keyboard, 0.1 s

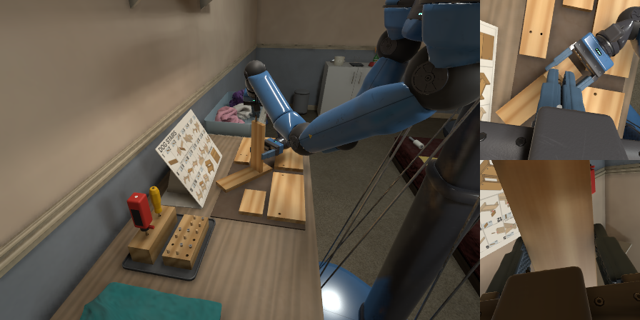R 84 565 995, -80 1 -60, 61 0 -80, 72. L 70 375 1003, 7 87 48, 98 2 -18, 6. Base. Camera 681, 0 52 85, 100 0 0

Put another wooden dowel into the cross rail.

R> x10 L> f2 x6
